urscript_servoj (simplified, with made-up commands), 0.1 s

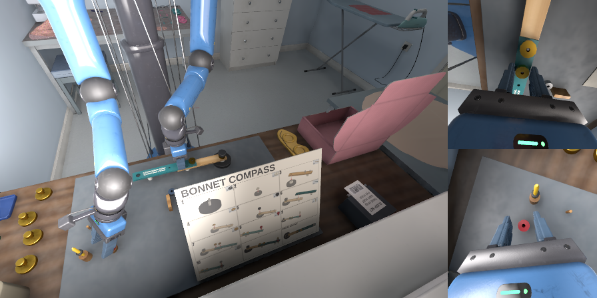R joints 8 13 73 -28 -74 -111, 544 -384 71, 15 -47 -87, -95 -31 0, 45. L joints -44 10 82 0 -92 -57, 380 -75 66, 0 0 -100, 98 -20 0, 32. Torso joints 752. Base. Camera 855 -206 689, -54 38 -75, 53 85 4
right: servoj([0.1445, 0.2331, 1.2757, -0.4830, -1.2938, -1.9444])
right: rq_move(132)
left: servoj([-0.7699, 0.1737, 1.4337, 0.0003, -1.6069, -1.0014])
left: rq_move(168)
set_torso([0.752])
set_base([0.000, 0.000, 0.0000])

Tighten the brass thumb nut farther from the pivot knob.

left: servoj([-0.7697, 0.1743, 1.4319, 0.0003, -1.6059, -0.9143])
left: rq_move(254)
set_base([0.000, 0.000, -0.0001])
